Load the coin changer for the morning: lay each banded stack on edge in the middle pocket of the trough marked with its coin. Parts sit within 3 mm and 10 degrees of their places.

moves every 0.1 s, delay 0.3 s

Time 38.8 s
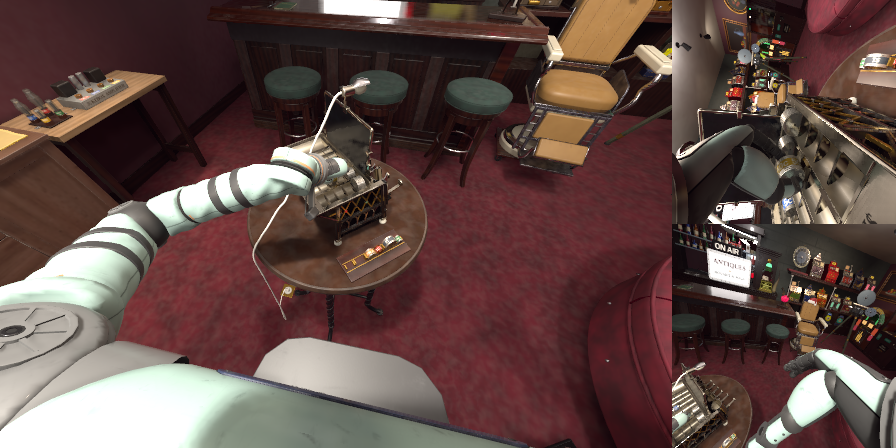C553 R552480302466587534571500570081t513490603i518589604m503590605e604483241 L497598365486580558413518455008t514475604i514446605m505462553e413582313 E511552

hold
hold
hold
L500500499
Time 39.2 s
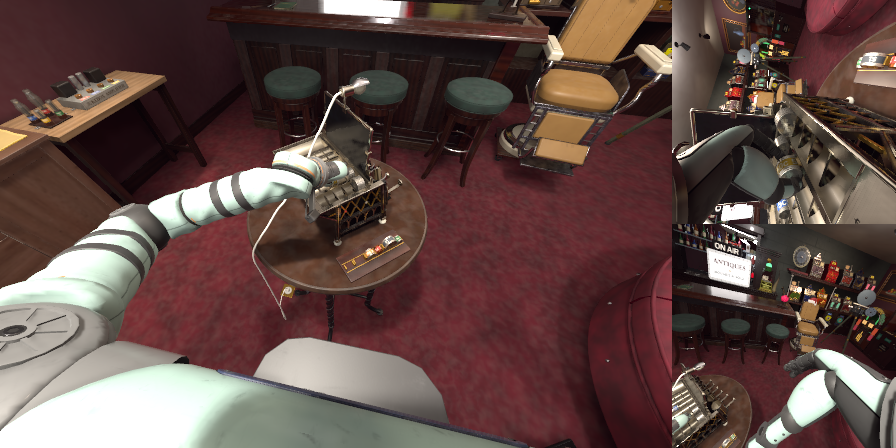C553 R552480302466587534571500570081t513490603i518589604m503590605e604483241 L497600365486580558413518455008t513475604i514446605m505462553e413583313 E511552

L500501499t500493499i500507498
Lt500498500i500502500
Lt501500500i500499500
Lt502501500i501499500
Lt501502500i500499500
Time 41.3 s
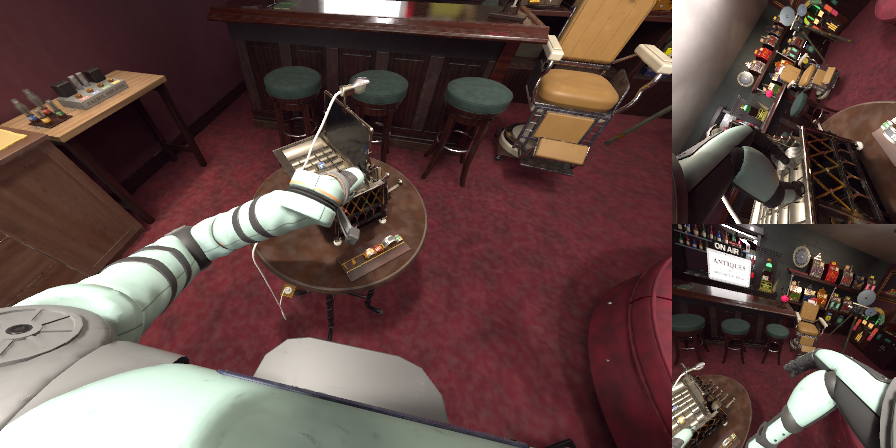C553 R552479302466587534571500570081t513490603i518589604m503590605e604483241 L508593344498591542444534425015t513480604i513440605m505464562e430597309 E511552

L504512489495488488500
L502514490495488488500i500499500m500500501e506514481
L501515492494487488500e504513481
L501515494494487488500t500501500
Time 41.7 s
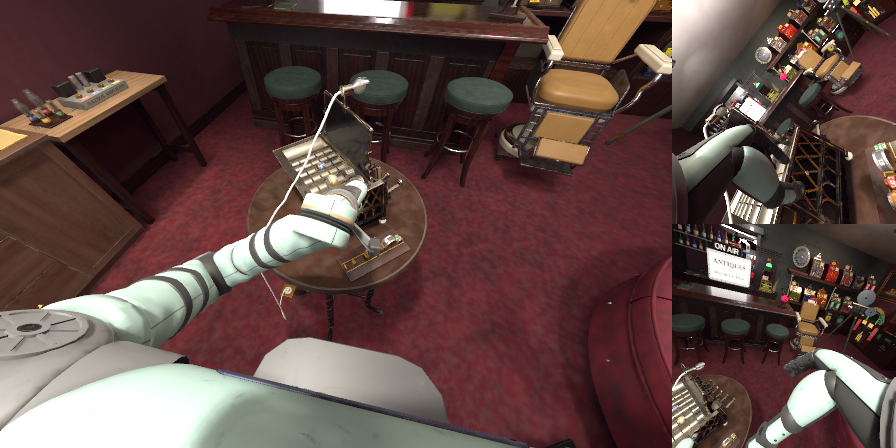C553 R552479302466587534571500570081t513490603i518589604m503590605e604483241 L511596337508593535467536413016t513481604i512440605m505464562e439607301 E511552

L501517495495487487500
L500518495495487487500
L499518496495487488500
L499519496495488488500
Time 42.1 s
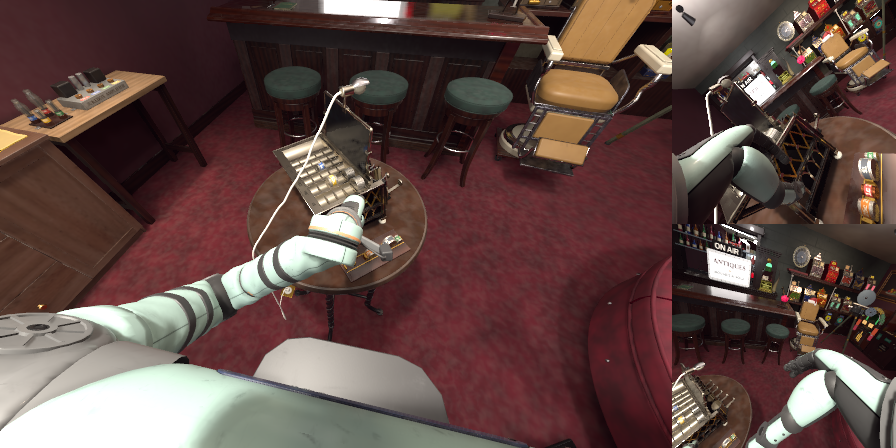C553 R552480303466587534571500570081t513490603i518589604m503590605e604483241 L513604334519594530491532406017t513481604i513439605m506464563e441613292 E511552

L499519496495488488500e498508483
L499519496495487488500t500501501i500499500e499507483
L499519496494487488500e500507482
L500518496494487487500
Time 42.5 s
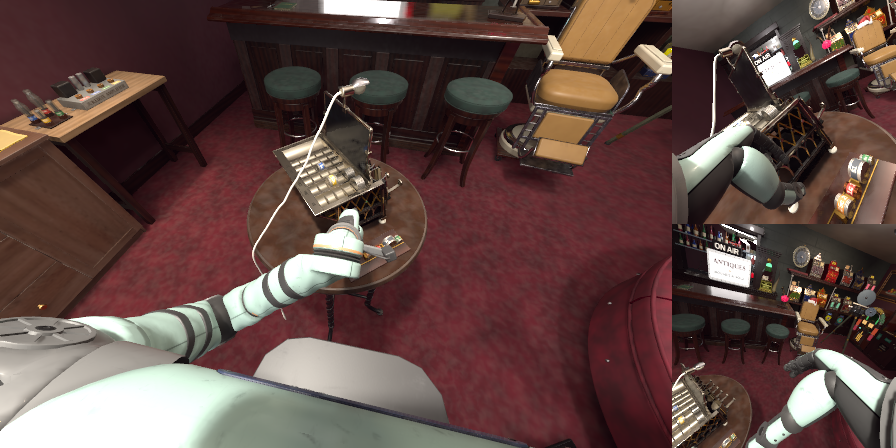C553 R552480303466587534571500570081t513490603i518589604m503590605e604483241 L513612332532591527515523404017t513482604i513439605m506464563e441618283 E511552

L500519497495487488500
L500518497496489489500
L500514498497492492500
L501509499498496496500
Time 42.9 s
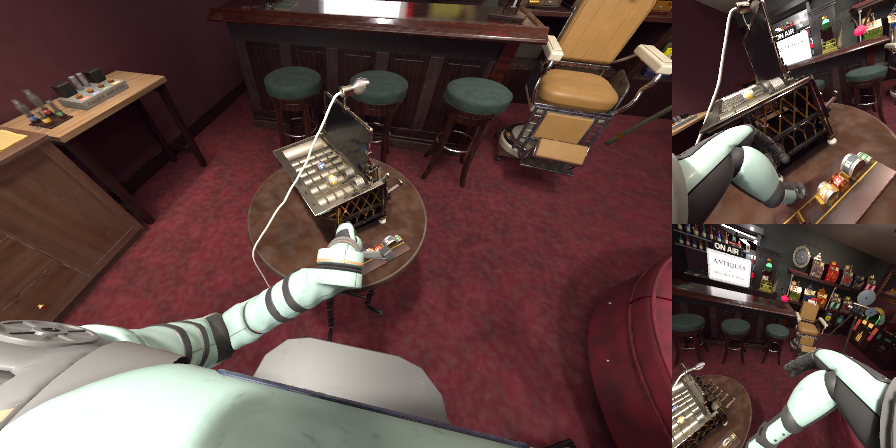C553 R552480303466587534571500570081t513490603i518589604m503590605e604483241 L514621331543586527537510408019t513483605i513438605m506464563e441621275 E511552

L501504500
hold
hold
hold
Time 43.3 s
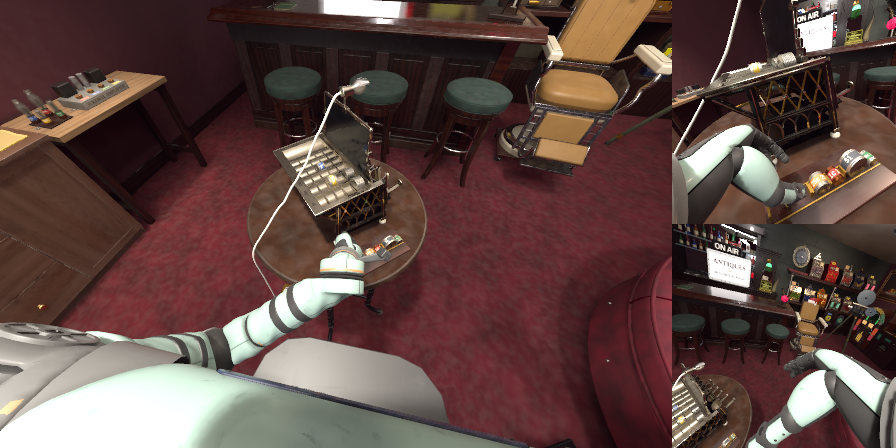C552 R552480303466587535571500570081t513490603i518589604m503590605e604483241 L514628330550582529549501413019t513483605i513438605m506464563e442623270 E511552

L503504502
L507511504e501498508
L510515506500499499500e502498510
L511518507i500501500
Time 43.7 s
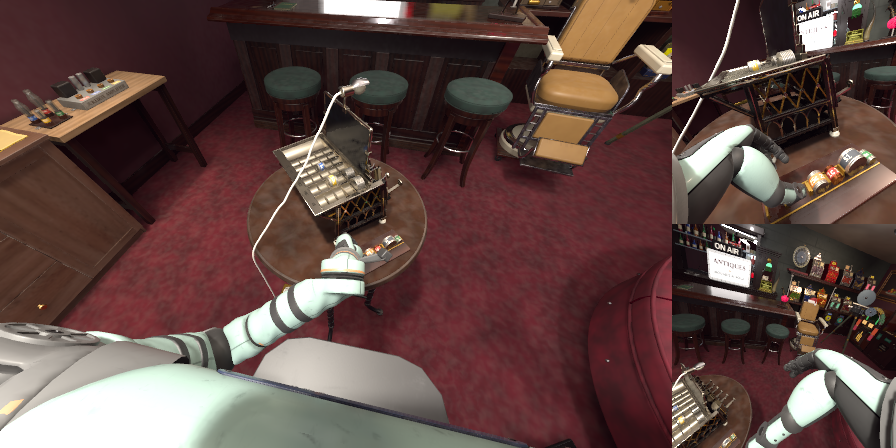C553 R552480303466587534571500570081t513490603i518589604m503590605e604483241 L515629331550582528549500413019t513483605i513438605m506464563e442623270 E511552

L510515506
L507511503t500498500i500502500
L505508502t500494499i500504499m500500499
L503505501t500498500i500502500m500499500
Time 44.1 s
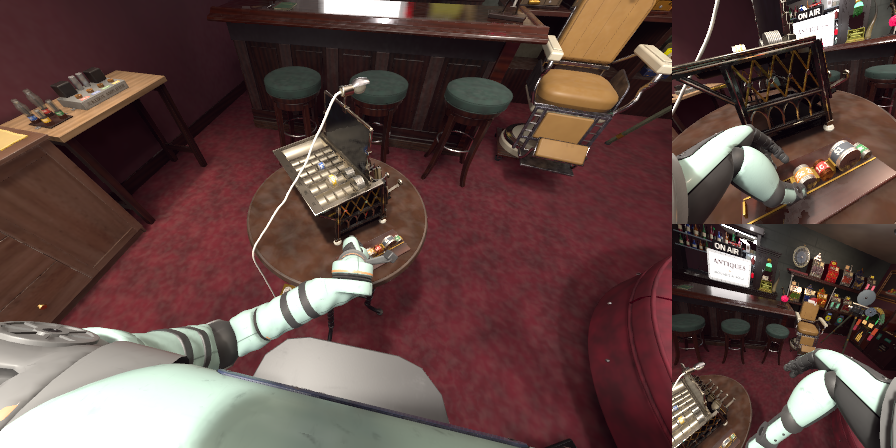C553 R552480302466587534571500570081t513490603i518589604m503590605e604483241 L520636333550582529550500413019t513483605i513439605m506464563e443622273 E511552

L501501500
hold
L499499500t500501500
Lt500494500i500505500
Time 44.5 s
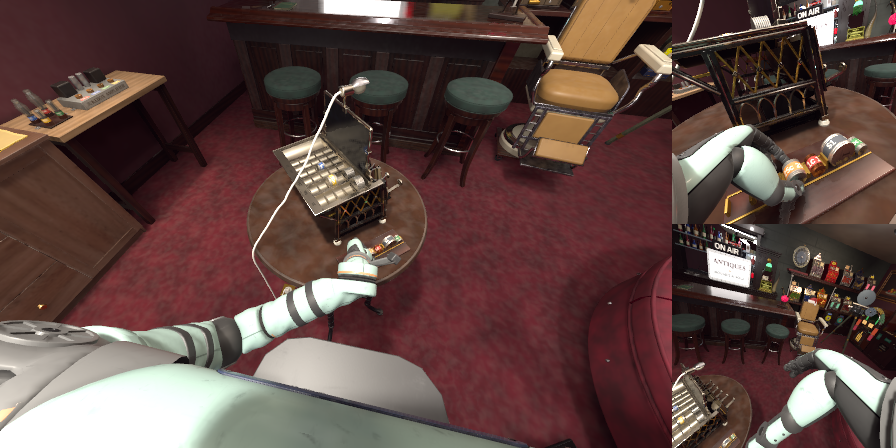C553 R552480302466587534571500570081t513490603i518589604m503590605e604483241 L522640335550582529550500413014t513479605i513442605m506464562e444622275 E511552

hold
L499498499i500505500m500501500
Lt500496499i500504499
Lt500493498i501508498m500500498
Lt501489496i502511496m500500497
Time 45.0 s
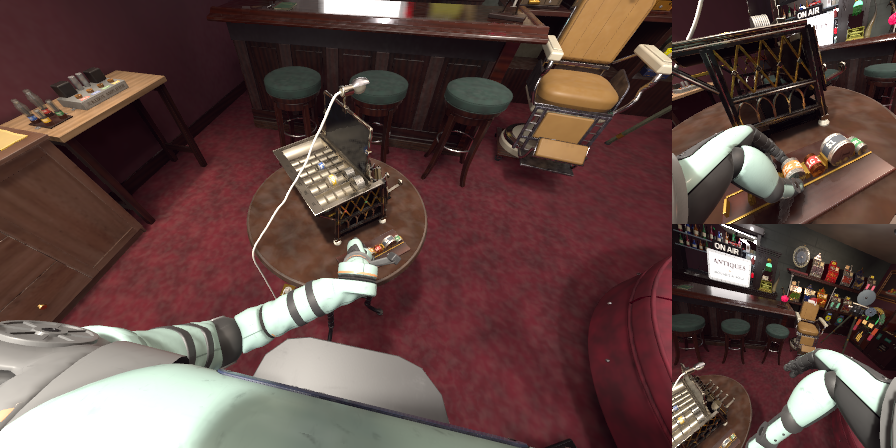C553 R552480302466587534571500570081t513490603i518589604m503590605e604483241 L522640335550582529550500413010t513476605i513445606m506463563e444622275 E511552

Li502510497
Lt501489497i502511497m500500497
hold
Lm500500497
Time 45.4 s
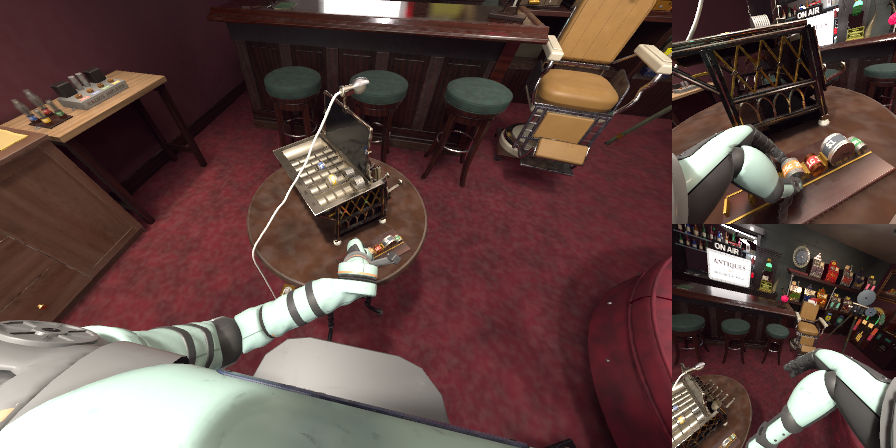C553 R552480302466587534571500570081t513490603i518589604m503590605e604483241 L522640335550582529550500413007t513475604i513446605m506463560e444622275 E511552

hold
L499493499
L499484499m500500497
L499475499500503502500e504498504
L497466500502506506500e504496509
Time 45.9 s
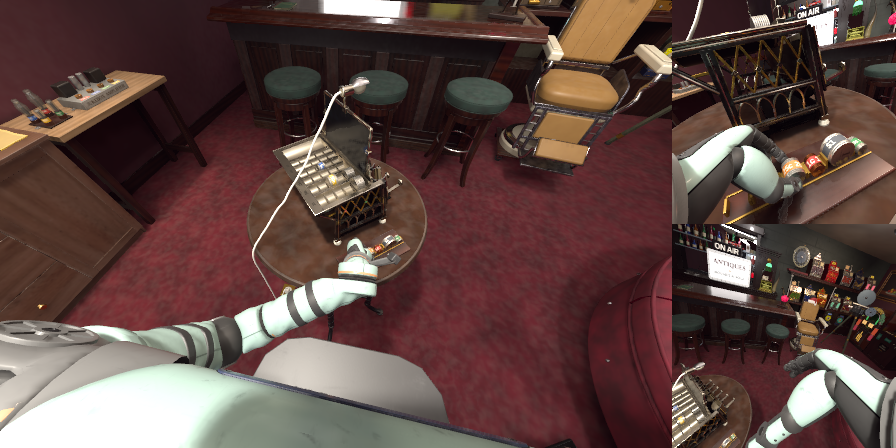C553 R552480302466587534571500570081t513490603i518589604m503590605e604483241 L522640335550582529550500413007t513475604i513446605m506463557e444622275 E511552

L496464500503509509500t502489497m500499498e504496511
L496469500504511511500e502495513
L495474500504513512500
L494475500504513512500
